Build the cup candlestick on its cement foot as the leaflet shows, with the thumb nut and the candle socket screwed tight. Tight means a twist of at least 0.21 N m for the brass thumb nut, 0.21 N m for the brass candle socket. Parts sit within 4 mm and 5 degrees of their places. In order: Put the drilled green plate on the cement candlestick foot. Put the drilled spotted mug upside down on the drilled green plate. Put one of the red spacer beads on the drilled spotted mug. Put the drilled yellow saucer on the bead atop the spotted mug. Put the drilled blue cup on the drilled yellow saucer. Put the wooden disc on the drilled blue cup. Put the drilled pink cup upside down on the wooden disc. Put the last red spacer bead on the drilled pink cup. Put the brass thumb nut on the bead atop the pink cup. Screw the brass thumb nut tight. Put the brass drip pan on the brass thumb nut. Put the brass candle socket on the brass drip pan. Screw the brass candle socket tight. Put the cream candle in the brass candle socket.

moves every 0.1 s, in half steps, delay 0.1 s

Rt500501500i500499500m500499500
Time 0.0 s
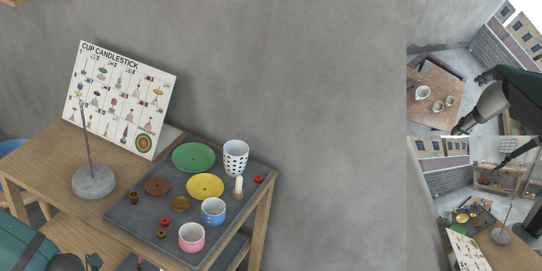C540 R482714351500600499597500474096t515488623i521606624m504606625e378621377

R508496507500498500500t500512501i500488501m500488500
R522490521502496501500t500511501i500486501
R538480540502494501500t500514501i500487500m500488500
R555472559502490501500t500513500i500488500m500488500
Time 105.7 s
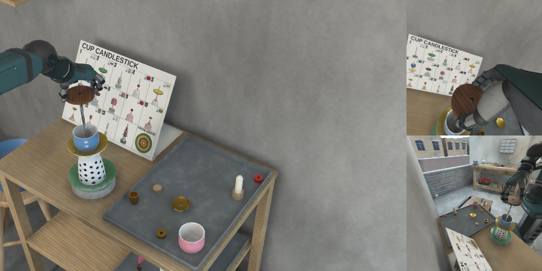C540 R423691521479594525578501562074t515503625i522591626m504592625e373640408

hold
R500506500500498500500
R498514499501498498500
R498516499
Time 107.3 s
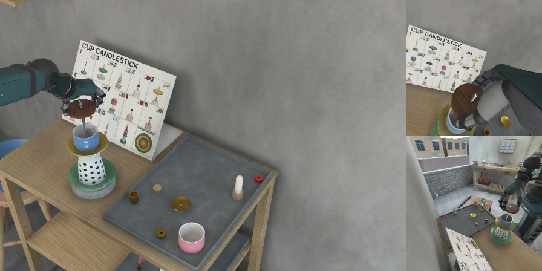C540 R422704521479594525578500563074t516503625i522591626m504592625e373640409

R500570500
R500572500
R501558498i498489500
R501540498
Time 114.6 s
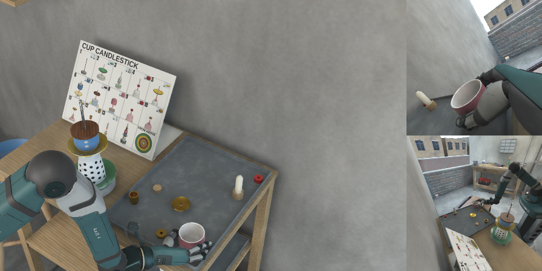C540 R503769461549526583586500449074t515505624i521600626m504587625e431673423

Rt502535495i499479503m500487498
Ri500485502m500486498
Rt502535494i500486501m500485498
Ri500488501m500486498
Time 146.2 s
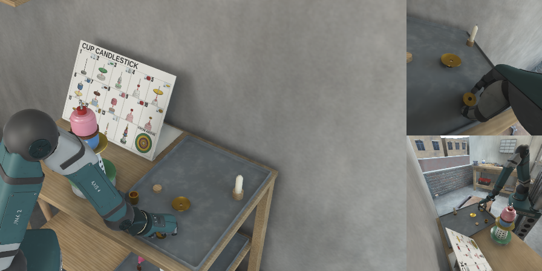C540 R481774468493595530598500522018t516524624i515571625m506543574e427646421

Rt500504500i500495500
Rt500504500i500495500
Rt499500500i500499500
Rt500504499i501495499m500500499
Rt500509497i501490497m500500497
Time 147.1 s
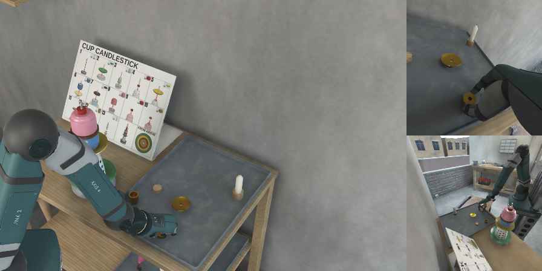C540 R481774468493595530598500522012t515528624i516565625m506544571e427646421

Rm500500497
Rm500500497
hold
Ri501488497m500500497
hold
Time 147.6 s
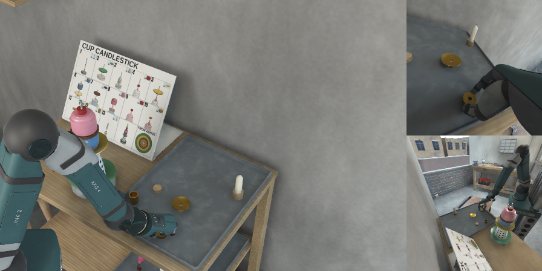C540 R481774468493595530598500522012t515528624i516565625m506544567e427646421

R499500502m500500497
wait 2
Rm500501499
hold
R500486500
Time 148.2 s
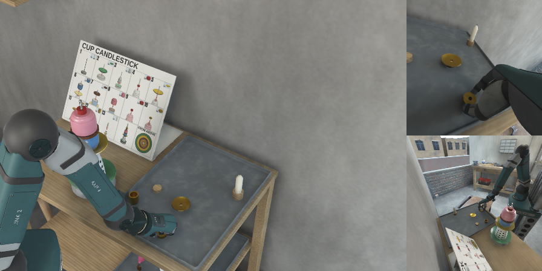C540 R481774468493595530597500522012t515528624i515566625m506544563e427646421

R500466500
R497442503500498500500
R493422508500496500500
R483414522501494498500
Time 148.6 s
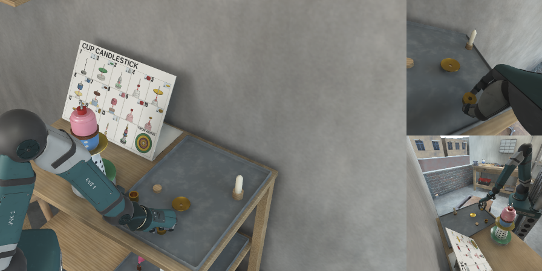C540 R481768468493595530597500523012t515528624i515566625m506545563e421643417

R471414538503490499500
R461414554504486500500
R452412565504482500500
R446408571504480500500
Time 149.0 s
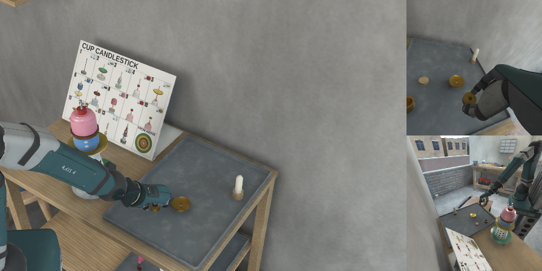C540 R476750475492595531596499529012t515528624i515566625m506545563e406639407

R442406575506478500500
R442406576506480500500
R441406578506480500500
R441408578506480500500
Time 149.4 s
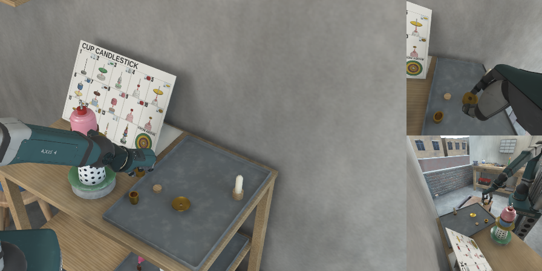C540 R464730489488594533590497543012t515528624i515566625m506545563e397639399

R442408576506480500500
R440406576506482500500
R439408578507482503500
R432412575504480501500
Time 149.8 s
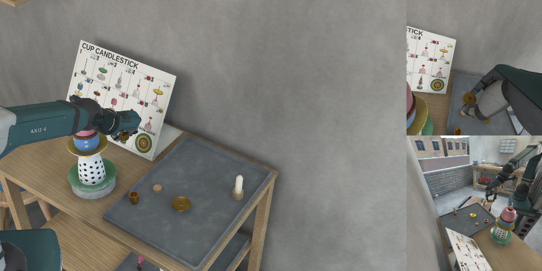C540 R453710504483592535583495555012t515528624i515566625m506545563e396639395

R418420570497474501500
R408434558494470500500
R405456543490470498500
R417474529488472498500
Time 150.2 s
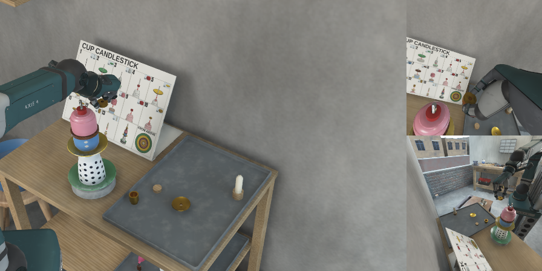C540 R437694517478593530573496569012t515528624i515566625m506545563e398639398

R434488518488478498500
R457496512492486499500
hold
R490500503500498500500
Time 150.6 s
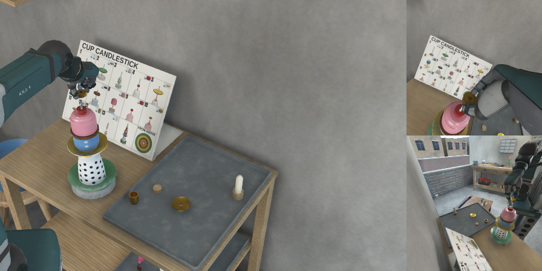C540 R424690521476595519561500579012t515528624i515566625m506545563e399639400

hold
hold
hold
R501508496
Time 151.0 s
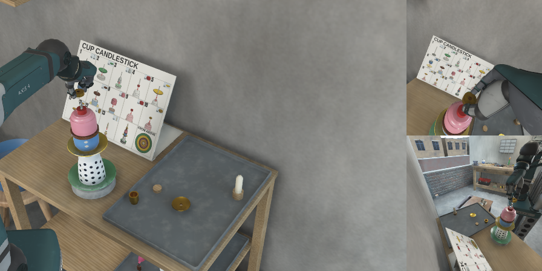C540 R423690521475595518560500580012t515528624i515566625m506545563e399639401

R500516494
R500512496501498498500
hold
R500500500500500500500
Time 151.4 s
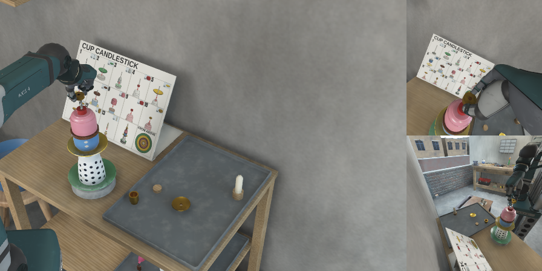C540 R423692520476595518560500580012t515528624i515566625m506545563e399639400

hold
hold
R502502501
R502508501
R503512499498498499500
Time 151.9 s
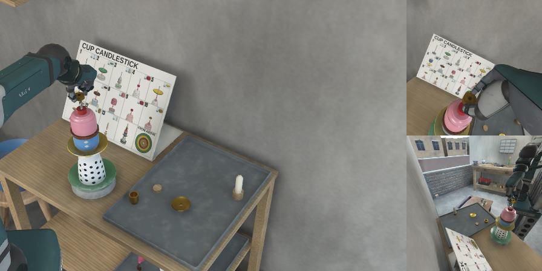C540 R423693520476595518560500580012t515528624i515566625m506545563e399639400

R501512498
R500508500
hold
hold
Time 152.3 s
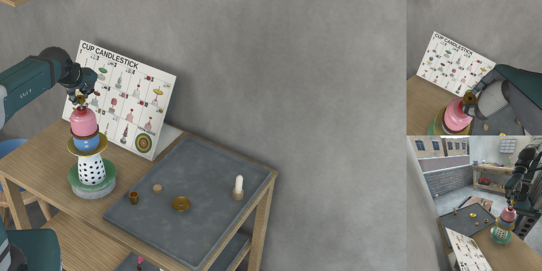C540 R423695520476596517559500581012t515528624i515566625m506545563e399639401

hold
R500506500
R500512500
R501516498t502512497
R501516498
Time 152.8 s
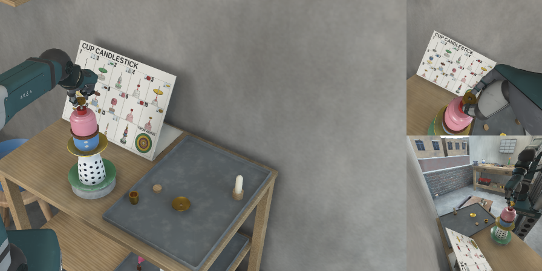C540 R423697520476596517559500581012t516528624i515566625m506545563e399639401

R500514500
R500512500502500501500
R500508500
R500504500500500500500
